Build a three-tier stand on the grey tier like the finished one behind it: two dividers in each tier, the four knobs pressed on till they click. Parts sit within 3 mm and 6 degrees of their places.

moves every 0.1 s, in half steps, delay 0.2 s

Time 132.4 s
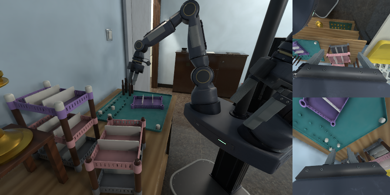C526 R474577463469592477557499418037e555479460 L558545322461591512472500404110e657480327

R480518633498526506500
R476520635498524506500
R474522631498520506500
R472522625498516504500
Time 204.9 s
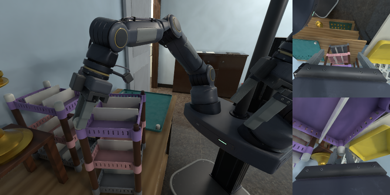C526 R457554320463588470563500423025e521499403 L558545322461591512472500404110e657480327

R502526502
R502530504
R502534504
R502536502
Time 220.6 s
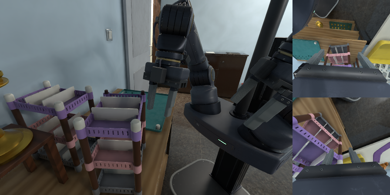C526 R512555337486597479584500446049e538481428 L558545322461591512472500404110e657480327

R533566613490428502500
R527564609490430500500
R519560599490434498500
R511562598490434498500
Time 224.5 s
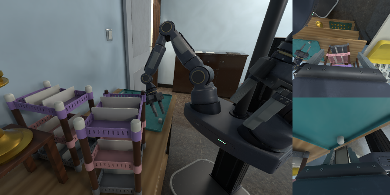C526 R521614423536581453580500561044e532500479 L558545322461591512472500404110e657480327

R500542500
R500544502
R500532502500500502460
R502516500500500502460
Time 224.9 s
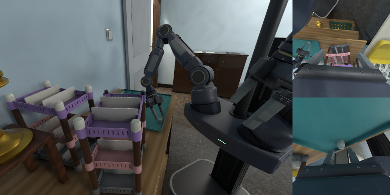C526 R521621423536581453580500561044e527506481 L558545322461591512472500404110e657480327

R502504500500500500460
R502500500502500500465
hold
R502498500500500500500
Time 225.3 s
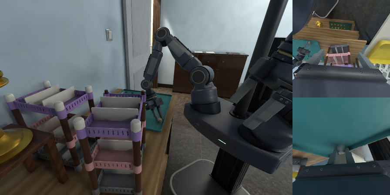C526 R521623423535581453580500561025e525508481 L558545322461591512472500404110e657480327

hold
hold
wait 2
R500478500
R494452500500502500500
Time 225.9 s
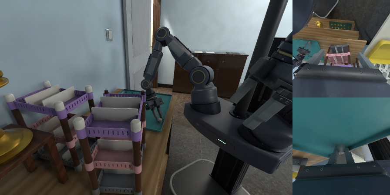C526 R521623423535581453580500561024e525508481 L558545322461591512472500404110e657480327

R472426495500512500500
R447406489500524500500
R431398477500534500500
R420400466498544500500
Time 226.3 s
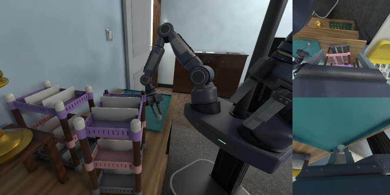C526 R516611423532581451583500555024e534497477 L558545322461591512472500404110e657480327

R414400456498554500500
R413404448498558500500
R415408444500560500500
R417406440500564500500
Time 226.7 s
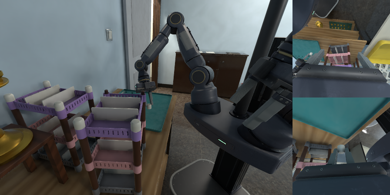C526 R499589415514581443597500523024e544487470 L558545322461591512472500404110e657480327

R419408436500566502500
R425412434498562502500
R427412429498558500500
R430414427500552500500
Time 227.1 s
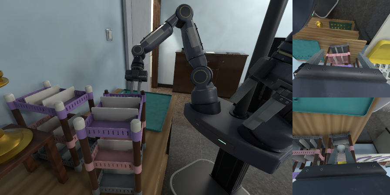C526 R479567399482581444596501471024e550481462 L558545322461591512472500404110e657480327

R436420423500544500500
R444428423498536500500
R455442430498524500500
R471464445500512500500
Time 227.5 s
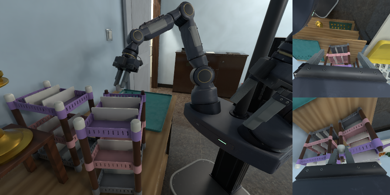C526 R466551384467581452582500443024e544481456 L558545322461591512472500404110e657480327

R486488467
R495504486
hold
hold
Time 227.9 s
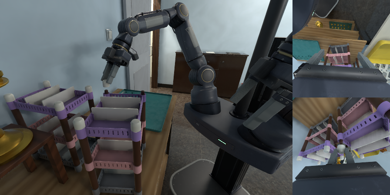C526 R460545374463581455577500437024e538483452 L558545322461591512472500404110e657480327

hold
hold
R502502500
R502506500
R502508500498500500500
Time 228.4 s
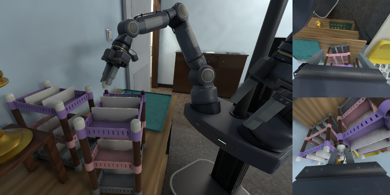C526 R460546374463581455577500437024e538483452 L558545322461591512472500404110e657480327

R502510502
R502510502
R502510502
R502508502
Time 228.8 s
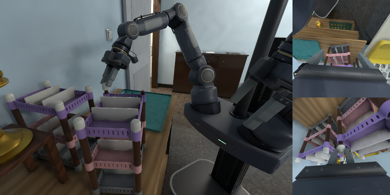C526 R460548374463581454577500437024e538483452 L558545322461591512472500404110e657480327

R502510500
R502510500
R502510502
R502508502
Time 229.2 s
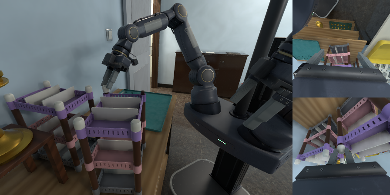C526 R460551374463581454577500437025e537483452 L558545322461591512472500404110e657480327

R502508502
R502512502
R502514502
R502518502
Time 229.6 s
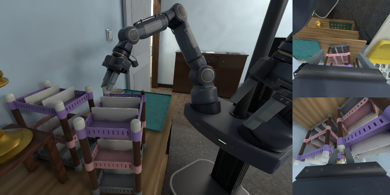C526 R460552374462580454577500437025e537483452 L558545322461591512472500404110e657480327

R502522502
R502526502
R502528502
R502532502
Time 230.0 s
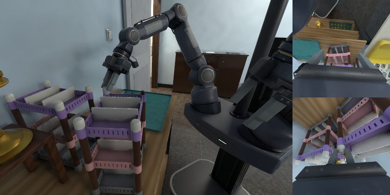C526 R460552374461579453577500437025e537483452 L558545322461591512472500404110e657480327

R502536502
R500500500502500498500
R500500502504500496500
hold
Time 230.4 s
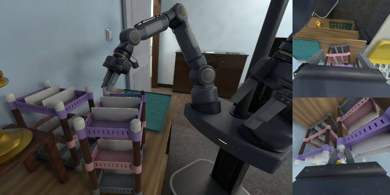C526 R460552374461579452577500437025e537483453 L558545322461591512472500404110e657480327

hold
hold
hold
hold
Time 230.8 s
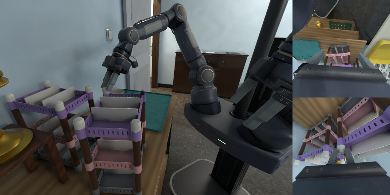C526 R459552374462580453577500437025e537483452 L558545322461591512472500404110e657480327

R502502502502500500515
R504502502502500498500
hold
hold
hold
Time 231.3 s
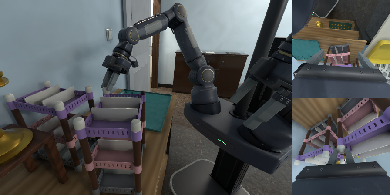C526 R460552374462580454577500437025e537483452 L558545322461591512472500404110e657480327

hold
R502496502
R502480502
R502462502500500500505
R504460510
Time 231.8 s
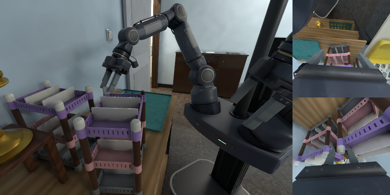C526 R460552374463581454577500437040e537483452 L558545322461591512472500404110e657480327

R503470524502502500495
R496500552502510498500
R486534581504518496500
R475560599508528494505
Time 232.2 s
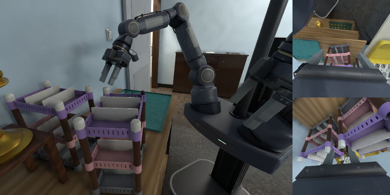C526 R460545378462581455576500435043e541482454 L558545322461591512472500404110e657480327

R465570602510536490500
R459578604509544488500
R453582602509550486500
R451584598509554484500
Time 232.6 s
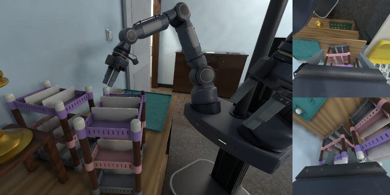C526 R453559399459586469559500420040e539483455 L558545322461591512472500404110e657480327

R450584594507556482500
R448584589505556482500
R444586589505556480500
R446586581501550482500
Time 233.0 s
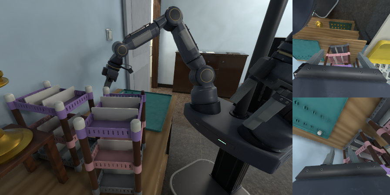C526 R442578420463592491522499402045e526490451 L558545322461591512472500404110e657480327

R444590577499548484500
R443590569499540488500e424588500
R445590559500532490500
R458582542500520494500
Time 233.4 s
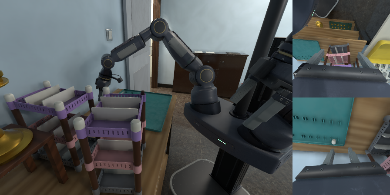C526 R429598437475597503484499401045e509506449 L558545322461591512472500404110e657480327

R473568525500510498500
R486542511
R496522502
R500508500
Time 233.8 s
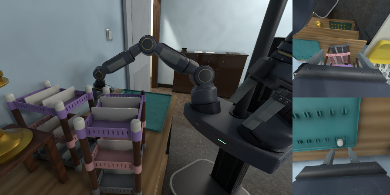C526 R420615446480598506471500404045e501521449 L558545322461591512472500404110e657479327

R502502500
hold
hold
R504518498
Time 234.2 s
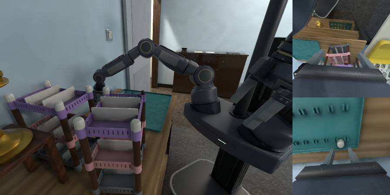C526 R420617446480598506471500404045e500522449 L558545322461591512472500404110e657479327

R506538500498500498500
R504542500 L502500500
R502530500500500500460
R504516500502500500460
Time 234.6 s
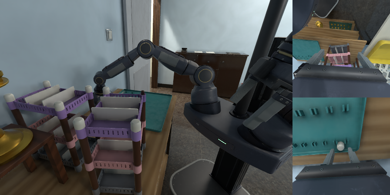C526 R420622446481598505471499404045e499526449 L558545322461591512472500404110e657479327

R504502500500500500460
R502498500
R502498500500500502471
R502498500
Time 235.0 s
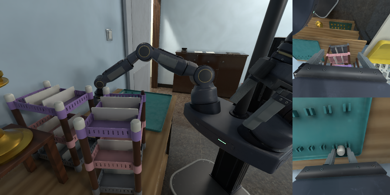C526 R420626446481598505471500404026e498527448 L558545322461591512472500404110e657479327

R502498500500500500500
hold
hold
hold
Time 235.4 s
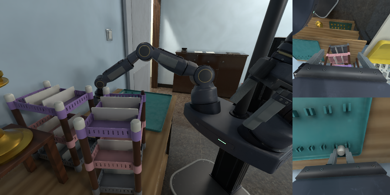C526 R420626446480598506471500404025e498527448 L558545322461591512472500404110e657479327

hold
R502476500
R502454498
R510436492
R521430481500498500500
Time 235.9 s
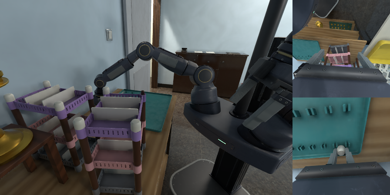C526 R420621446480598506471500404025e500524448 L558545322461591512472500404110e657479327

R540422460500496500500
R561418441500494500500
R573420430500492500500
R577422426500490498500
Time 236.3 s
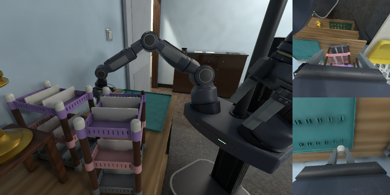C526 R429605437479598505474499403025e508508446 L558545322461591512472500404110e657479327

R577424426500488498500
R576424424500488498500e560442495
R576424424500486498500
R578424424500486498500
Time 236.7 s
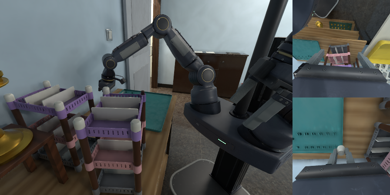C526 R445588421479598503482500402025e521492444 L558545322461591512472500404110e657479327

R578426422500486500500
R578428422500486500500
R576430424500486498500
R578428422500486498500
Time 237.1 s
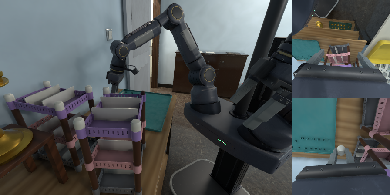C526 R462572404479598501493500400025e534483444 L558545322461591512472500404110e657480327

R580430422500488498500
R580432422498490500500
R578436422498492500500
R575442428500494498500
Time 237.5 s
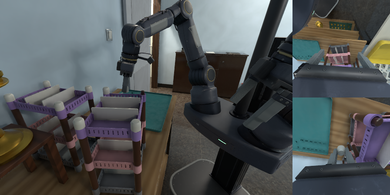C526 R480557387479598499502499400025e543479443 L558545322461591512472500404110e657480327

R563456439500496498500
R548474454500498500500
R529492475
R512504491
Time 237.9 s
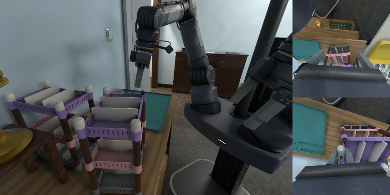C526 R494547373480598498506500400025e545477440 L558545322461591512472500404110e657480327

R504506498
hold
hold
hold
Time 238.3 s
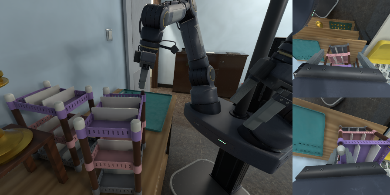C526 R495548372480598498506499400025e545477440 L558545322461591512472500404110e657480327

hold
hold
R502500504
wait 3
R502500500
R502504500
R502508500
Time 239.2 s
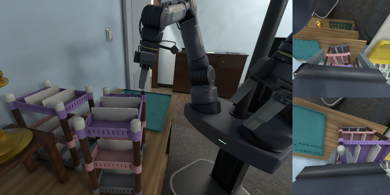C526 R495548372480598498506499400025e545477440 L558545322461591512472500404110e657480327

R502510502
R502510502
R502510502
R502510502
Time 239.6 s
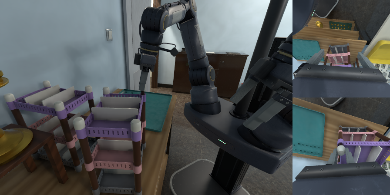C526 R495550372480598498506499400025e545477440 L558545322461591512472500404110e657480327

R502510502
R500510502
R500510502
R502508500
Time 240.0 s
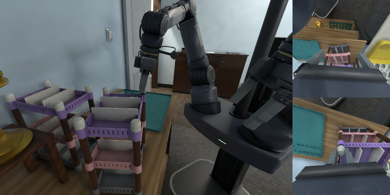C526 R495553372480598498506500400025e544478439 L558545322461591512472500404110e657480327

R502508502
R502508502
R502510502
R502514502
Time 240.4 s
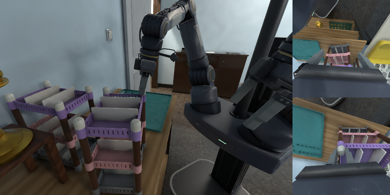C526 R495554372480598498506499400025e544478439 L558545322461591512472500404110e657479327

R500518502
R500522502
R500524500
R500528500
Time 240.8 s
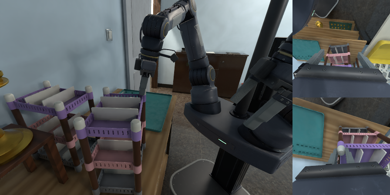C526 R495555372479598498506499400025e544478439 L558545322461591512472500404110e657479327

R500500500500500500500
R500500502
hold
hold
